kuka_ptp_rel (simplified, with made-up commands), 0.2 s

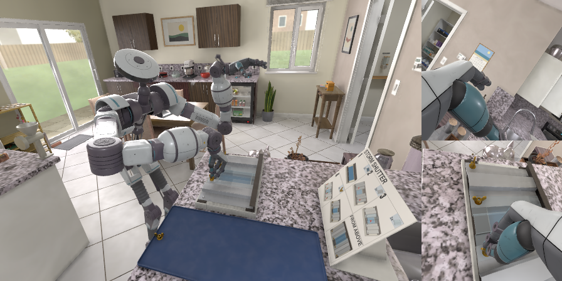R joints 115 38 -98 109 92 -67 1, 614 -38 73, -19 -31 -93, 32 88 -36, 0, tips 23 53 151, 33 59 154, 9 62 154. L joints 72 33 8 135 17 -95 83, 654 374 563, 90 -35 -24, -42 -85 -33, 119, tips 21 14 152, 30 -130 154, 6 -130 154. Torso joints 480. Base. Camera 1141 -798 731, -52 74 -44, 83 56 -5

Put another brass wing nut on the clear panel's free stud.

R: PTP_REL {A1 0.33, A2 0.44, A3 -0.44, A4 0.69, A5 -2.39, A6 0.34, A7 8.97}
